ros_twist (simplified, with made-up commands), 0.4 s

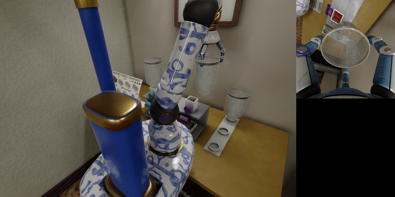R 480 -11 455, 2 -2 -100, 100 -8 2, 115, tips 0 -67 147, 56 32 147, -56 32 147. Base. Camera -323 -253 716, 65 56 -52, 61 -79 -8

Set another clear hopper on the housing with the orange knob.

twist: {linear: {x: -0.061, y: 0.218, z: 0.051}, angular: {x: 0.02, y: 0.01, z: 0.00}}
gripper: {position: 0.100}
thumb: {thumb_x: 0.000, thumb_y: 0.000, thumb_z: 0.000}
index: {index_x: 0.000, index_y: 0.000, index_z: 0.000}
middle: {middle_x: 0.000, middle_y: 0.000, middle_z: 0.000}
cmd_vel: {linear: {x: 0.000, y: 0.000}, angular: {z: 0.000}}
